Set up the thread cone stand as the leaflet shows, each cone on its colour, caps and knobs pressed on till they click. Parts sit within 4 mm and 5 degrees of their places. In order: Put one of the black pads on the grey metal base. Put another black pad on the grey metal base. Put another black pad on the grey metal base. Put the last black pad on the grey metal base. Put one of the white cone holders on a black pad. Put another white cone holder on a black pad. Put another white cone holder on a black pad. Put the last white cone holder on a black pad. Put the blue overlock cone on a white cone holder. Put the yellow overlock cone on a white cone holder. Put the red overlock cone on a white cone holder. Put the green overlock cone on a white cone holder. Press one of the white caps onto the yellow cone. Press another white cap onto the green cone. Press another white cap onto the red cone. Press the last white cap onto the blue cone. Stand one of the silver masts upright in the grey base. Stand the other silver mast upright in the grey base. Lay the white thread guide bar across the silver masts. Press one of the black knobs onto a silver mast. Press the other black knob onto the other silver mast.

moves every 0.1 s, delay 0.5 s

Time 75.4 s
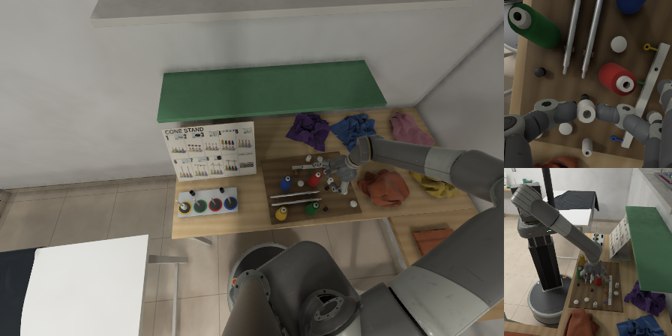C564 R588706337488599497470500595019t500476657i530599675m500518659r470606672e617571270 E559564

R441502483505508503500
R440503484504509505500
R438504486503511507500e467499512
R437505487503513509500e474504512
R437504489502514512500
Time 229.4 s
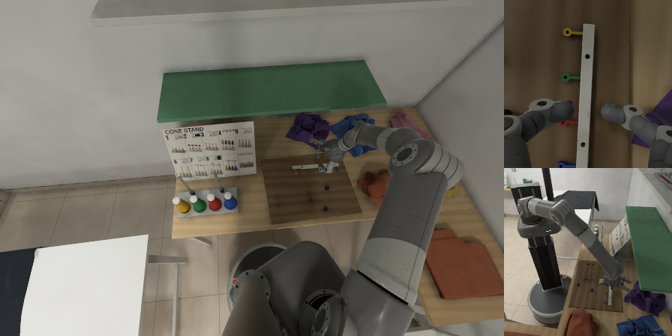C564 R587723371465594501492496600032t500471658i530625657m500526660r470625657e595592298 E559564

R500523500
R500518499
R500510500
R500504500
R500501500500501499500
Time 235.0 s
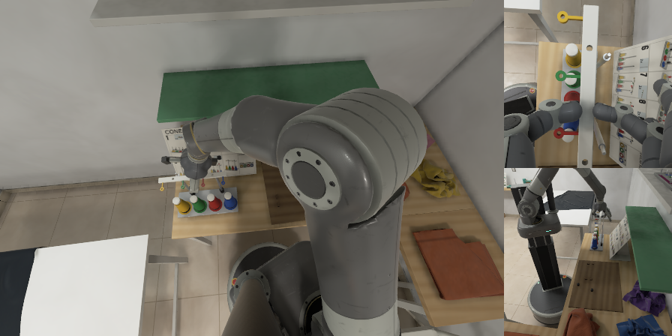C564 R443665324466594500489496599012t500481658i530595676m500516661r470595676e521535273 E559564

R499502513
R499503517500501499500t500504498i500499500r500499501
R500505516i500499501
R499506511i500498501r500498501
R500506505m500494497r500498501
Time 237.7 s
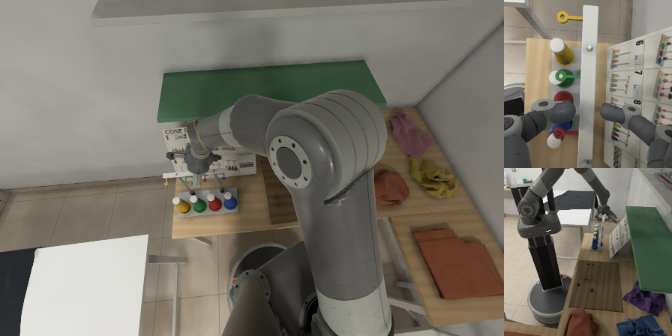C564 R442672331466594501490496599030t500472658i530619661m500525661r470619661e519541280 E559564

R532483503500494498500
R549491506500491497500t500501499m500499499
R560501508500489496500t500501500
R564509507501488495500m500499500
R564516505501487495500t500501500
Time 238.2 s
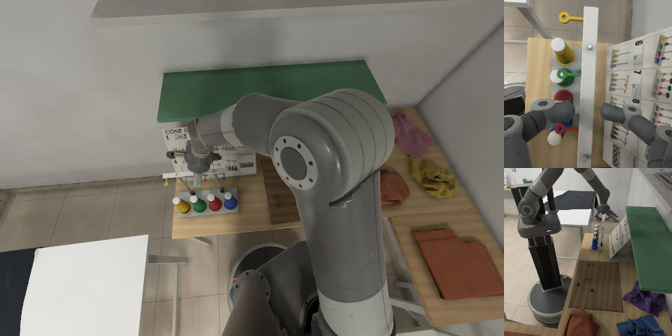C564 R444669332467594500489496599030t500472658i530625657m500525661r470624657e520540279 E559564

R562521505501487495500
R560525505501488495500e518506510
R560528504501488495500e517508510
R559528502501487495500
R560528502501487496500
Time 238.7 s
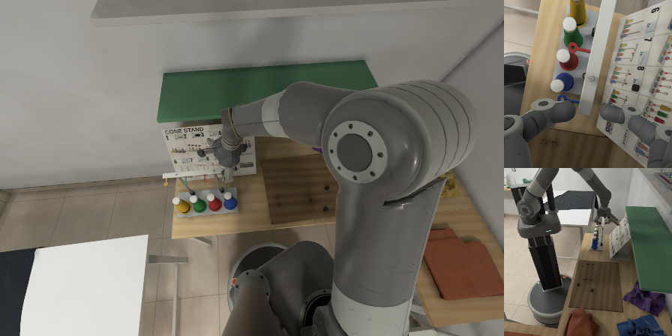C564 R473669335474596497470495595029t500473658i530625657m500525660r470624657e534535278 E559564

R559528502502488497500
R559528502502488497500
R560527501502487497500
R560527501503487497500
R560528501503487497500
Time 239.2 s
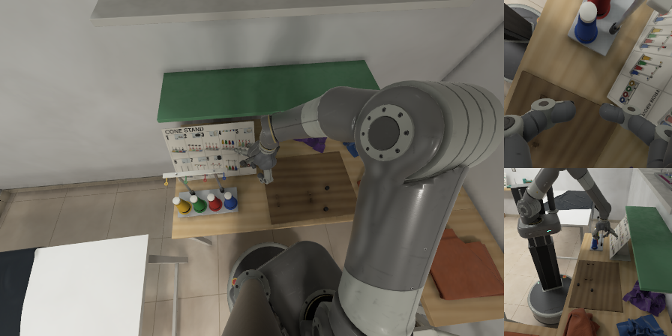C564 R507683337483598493447497585028t500473658i530625657m500524660r470624657e546539284 E559564

R559527501503487497500
R560526500503488498500
R561526499503488498500
R561526499504487498500
R559526499504487498500
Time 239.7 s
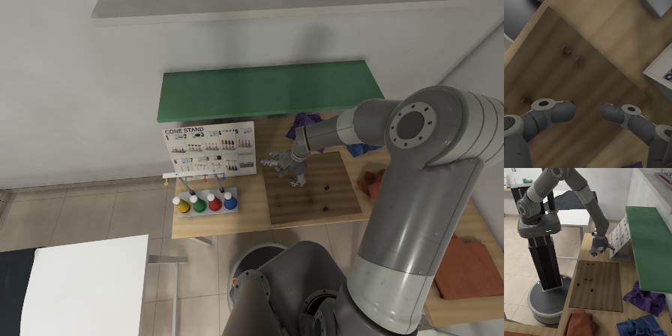C564 R541699338489599494427496569028t500473658i530625657m500524660r470624657e562547289 E559564

R558525499504488497500
R553522499503489498500
R540516499503491498500
R526511499502494498500
R512505500
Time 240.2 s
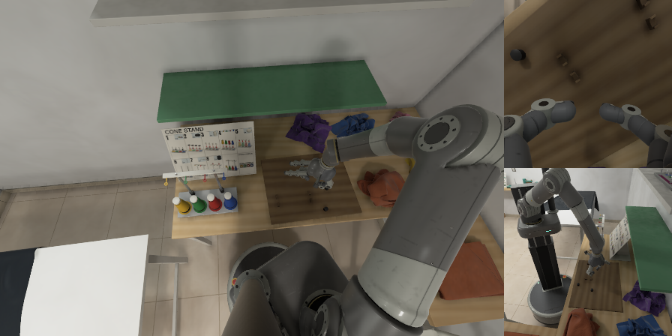C564 R574714338493600497412495548028t500473658i530625657m500524660r470624657e581558291 E559564

hold
hold
hold
hold
R500513500
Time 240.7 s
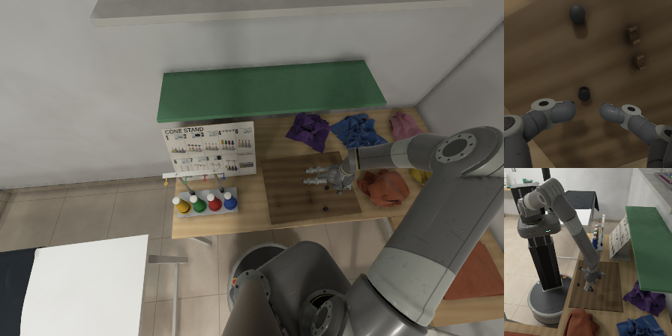C564 R597724338496600501405496532028t500473658i530625657m500524660r470624657e596568288 E559564

R500526500
R500527500
R500520500
R500510500501500500500
hold
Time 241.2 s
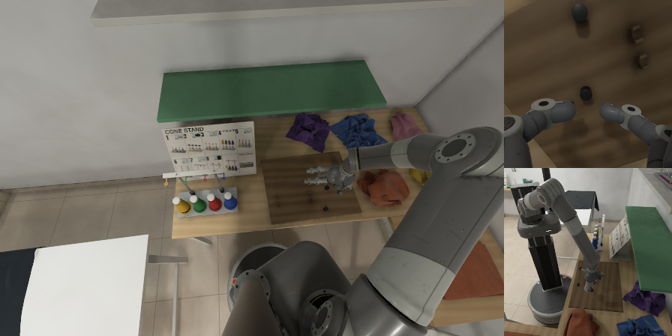C564 R597724338497600501405497533028t500473658i530625657m500524660r470624657e597569288 E559564

hold
Rt500504500m500496500
Rt500505500m500495500
Rm500495500
Rt500504500m500495500
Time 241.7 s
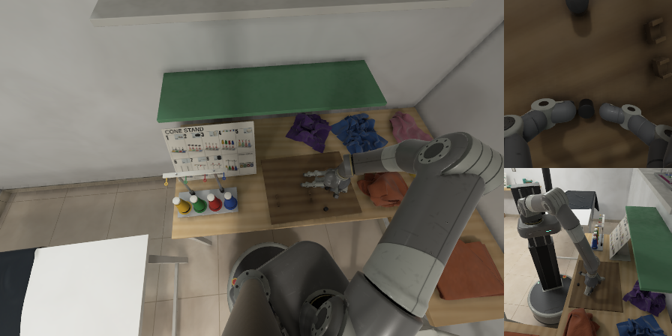C564 R597735338497600501406496533028t500473658i530625657m500524660r470624657e597578292 E559564

Rt500503500m500495500
Rt500503500m500495500
Rt500499499m500498499
Rt500501498i500498502m500496497r500496504
Rt500503497i500493506m500493495r500493506
Ri500491508
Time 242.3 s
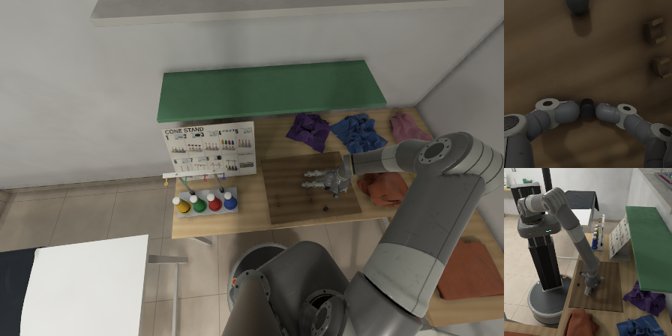C564 R597735338497600501406496533018t500478658i530625657m500519660r470624657e597578292 E559564

Rt500505498i500491507m500493497r500492506
Ri500492506r500492506
Ri500493505r500492506
Ri500497502r500492505
Ri500498501r500492505
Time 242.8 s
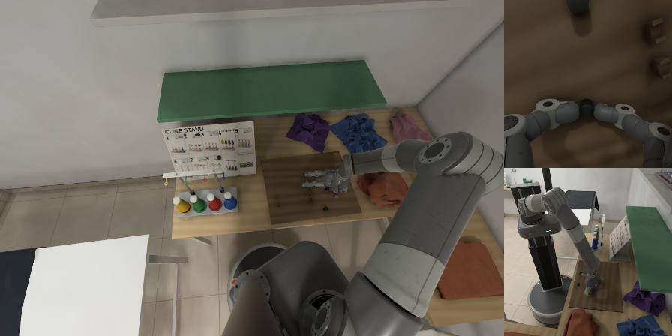C564 R597735338497600501406496533015t500478657i530621660m500516659r470620661e597578292 E559564

Rr500492505
R501497499r500492505
R500491499r500492505
R493479501499498500500
R484468503499496500500
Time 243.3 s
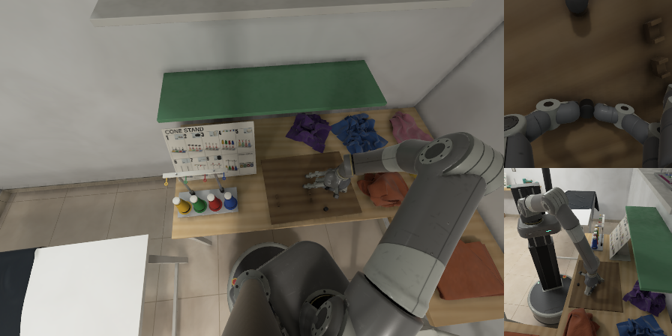C564 R597735338496600501406496533015t500478657i530609670m500516659r470609669e598578292 E559564

R470462503498492500500
R457460504497489501500
R450461504496487501500
R447463504496486501500
R446464503497486501500
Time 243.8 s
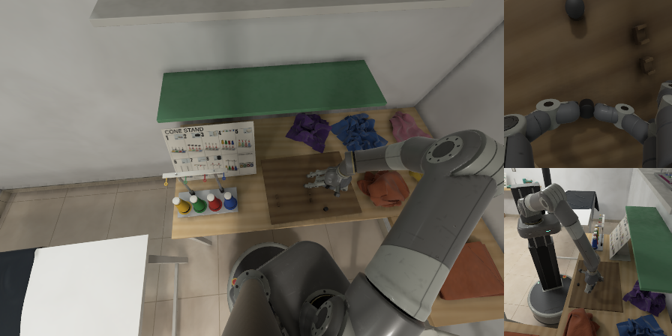C564 R595728338496600501405496531015t500478657i530603673m500516659r470600675e597574290 E559564

R446465502498486501500e471478498
R446465501498486501500
R446465502498487501500
R446466501498487500500
R446466500498486500500
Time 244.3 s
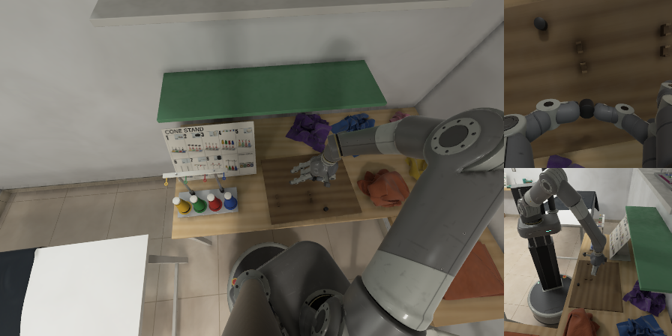C564 R570706340495600495400496509015t500478657i530603673m500516659r470599675e585558288 E559564

R445465500498486501500
R446466500499487501500
R447467499500487501500
R445467497500487501500
R443471496499487501500
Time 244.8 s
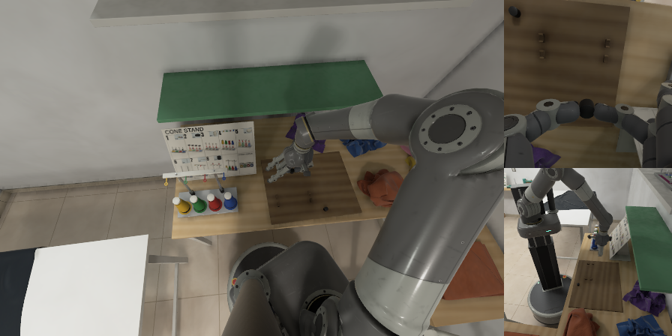C564 R540687341497600491402495482015t500478657i530603673m500516659r470599675e569546286 E559564

R441476496500486501500
R439484495500486501500
R437490493501487500500
R437496493501487500500
R436499493501487500500
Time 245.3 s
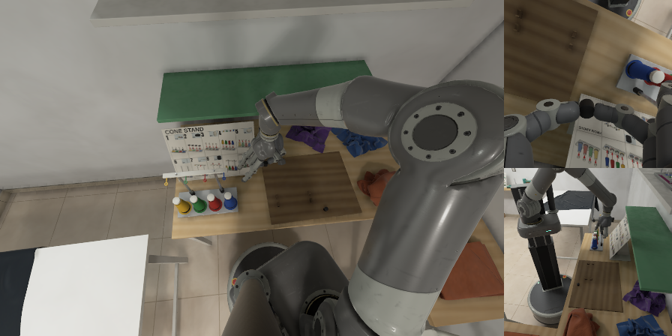C564 R509668340498599490410494457015t500478657i530603673m500516659r470599675e557540283 E559564

R437501492502487501500
R437501491502487501500
R437502490503487502500
R437502491503488503500
R440502491502489503500
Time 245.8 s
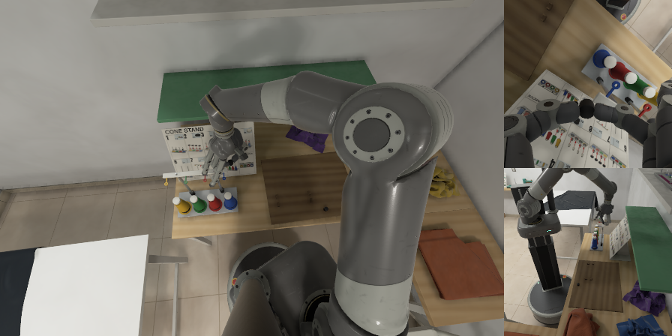C564 R475662336501600490424494435015t500478657i530603673m500516659r470599675e541542286 E559564

R446502491502489503500
R459502493502492502500
R474500496502495502500
R489500498
hold
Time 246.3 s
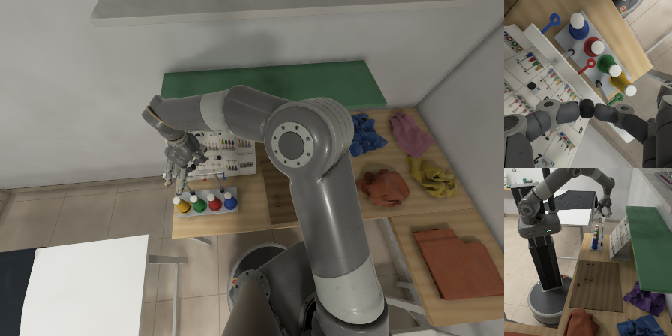C564 R439663331501600494442495419015t500478657i530603673m500516659r470599675e520552290 E559564

R500500500
hold
R500501500
R501506500
R501512501
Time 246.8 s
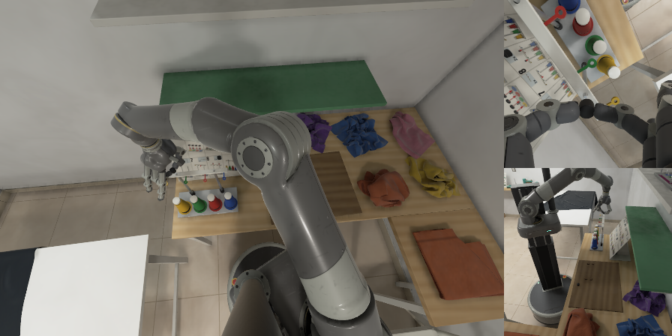C564 R423663328499600496451496413015t500478657i530603673m500516659r470599675e507559290 E559564

R500513501501500501500
R500512500
R501509499
R501507500
R500503500
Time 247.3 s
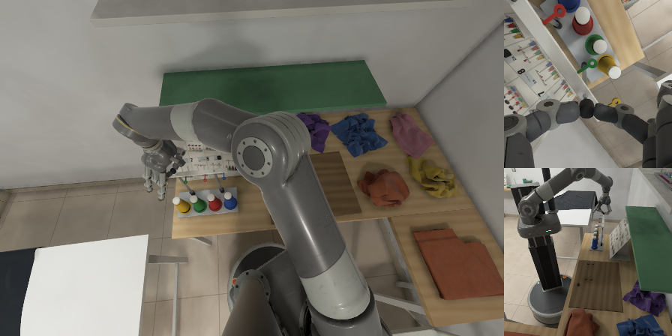C564 R423665329498600496451496413015t500478657i530603673m500516659r470599675e507560291 E559564

hold
hold
hold
R500500500t500506498i500506496m500491496r500501499
R500501500t500510495i500507495m500484492r500503498
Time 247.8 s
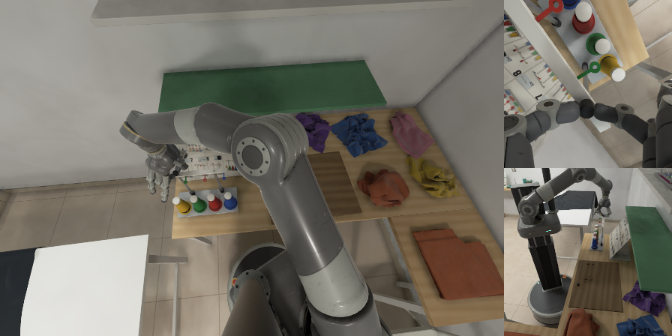C564 R423671329498600497451496413015t500478657i530603673m500516659r470599675e507562292 E559564

R500505500t500514492i500507496m500478487r500502499
R500509500i500505497m500478487r500499500
R500512499t500514493m500477487r500497501
R501516499
R501520499r500496501
R501522500
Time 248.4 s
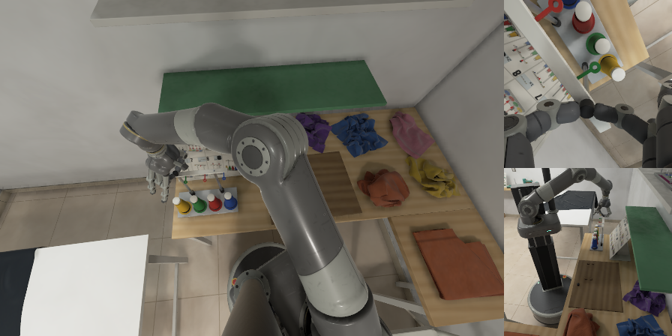C564 R423671329497600497451496413014t500479657i530604673m500516659r470600674e507562292 E559564

hold
R502521499
hold
hold
R502511499t500510498i500499501m500480493r500499501
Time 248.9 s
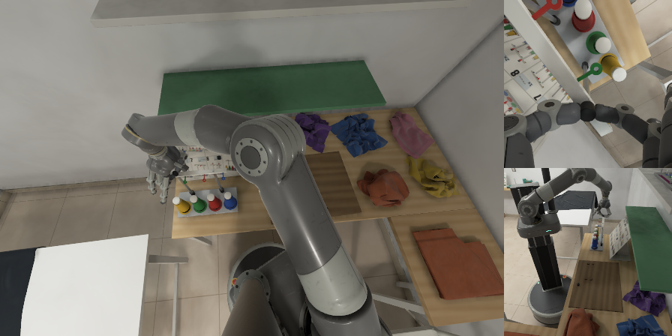C564 R422673330497600498451497413013t500480654i530609670m500516657r470597675e505564293 E559564

R501501499t500509499m500483495
R500494500t500508499m500485495
R501489500t500507498m500487495
R501491499
Rt500507497m500488494
hold
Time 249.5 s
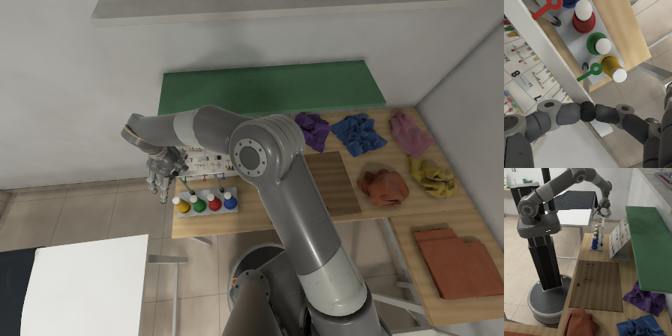C564 R423673329498600498451497413013t500480655i530608670m500516657r470595676e505563292 E559564

Rt500506497m500489495
hold
hold
R500503500m500490495
R500506500
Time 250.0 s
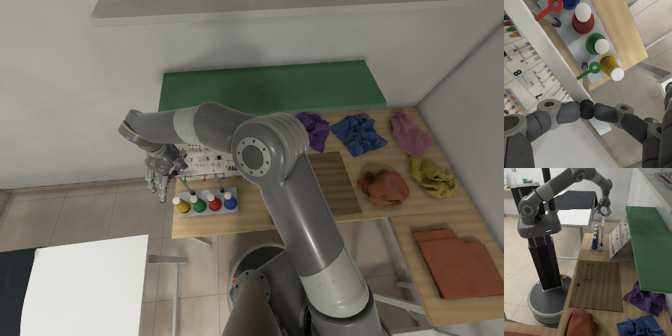C564 R423670329497600497451496413014t500479657i530607671m500516659r470594676e507561291 E559564

R500505500
hold
hold
Rt500505498m500492496
Rt500502499m500497499
Rt500499500m500501500
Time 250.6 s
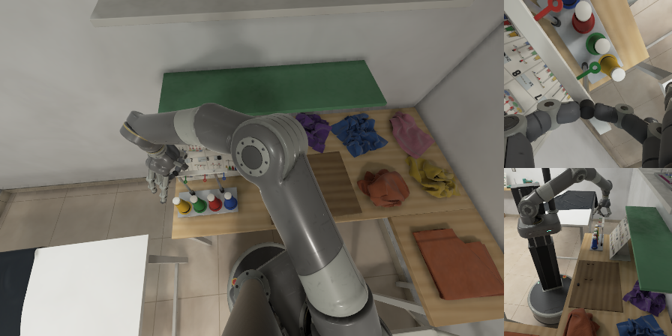C564 R423671329497600497451496413014t500479657i530607671m500516660r470594676e507562292 E559564

Rt500498500m500502500
Rt500497500m500503500
Rt500496500m500504500
Rt500496500i500508494m500505500r500514493
Rt500498500i500509494r500520489
Ri500509493r500523486
Ri500509493r500516489
R501499499t500499501i500509492m500501500r500512491
R505490499r500507494
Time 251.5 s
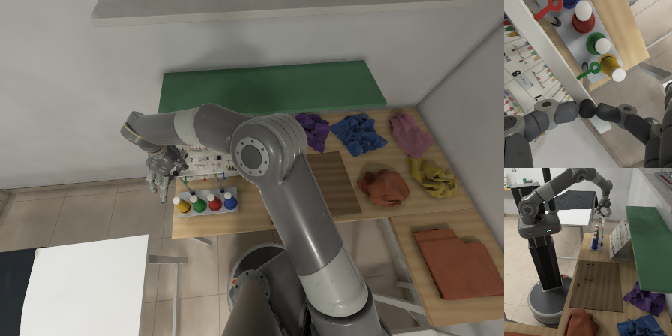C564 R423671329497600497451496413022t500476657i530608671m500521660r470594676e506562292 E559564

R511481498499499500500i500505496r500505496
R530480496499497499500i500505496
R550487494499496499500i500505496
R561495493498496498500
R565501492498495497500
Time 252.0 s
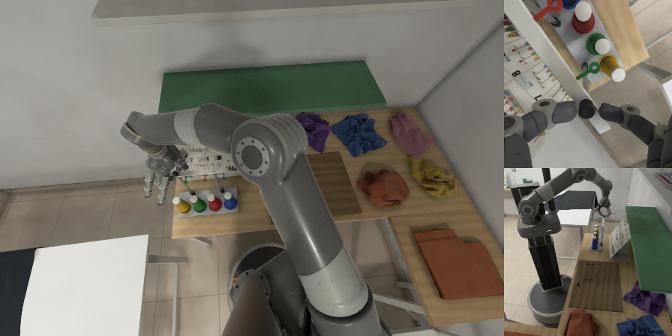C564 R423671329497600497451496413027t500474658i530619662m500524660r470621660e507562292 E559564

R565506492498494497500
R565509492498495497500
R565514493498495497500
R563519494498495497500
R561523496498494498500
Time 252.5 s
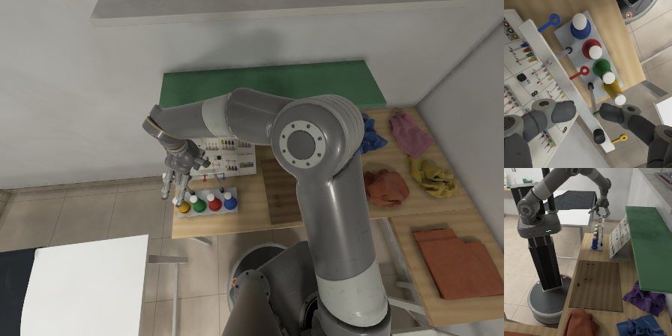C564 R446664326500600496457496410028t500473658i530624657m500524660r470625657e521550289 E559564

R560527497499494498500
R560528496499494499500
R559528496499494500500
R560529496499495500500
R559529495499495500500
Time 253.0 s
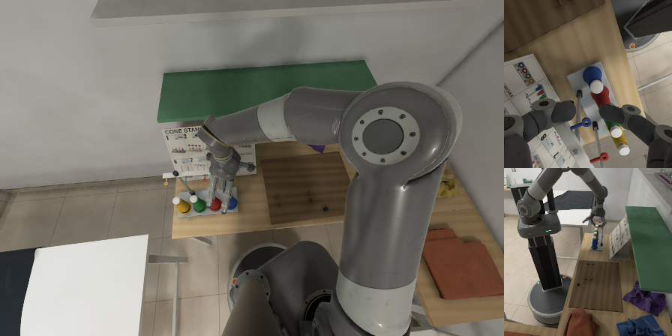C564 R482672322505600493467495406028t500473658i530625657m500524660r470625657e542541285 E559564

R559528495500495501500
R559527495500495502500
R560528493500494502500
R560528492500494501500
R559527492500495501500
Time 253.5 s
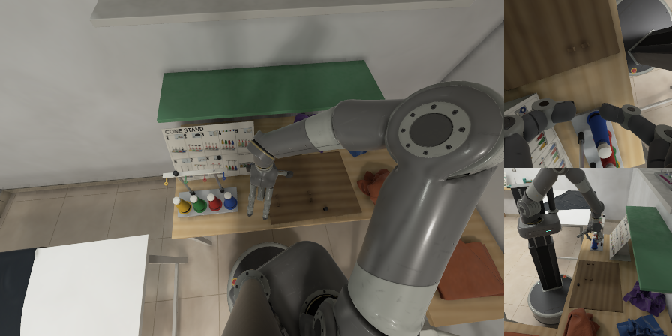C564 R515688321506600492478493403028t500473658i530625657m500524660r470625657e558542285 E559564

R559527491501496502500
R560527490501495502500
R559527490501495501500
R557526490502495501500
R554525489502496501500
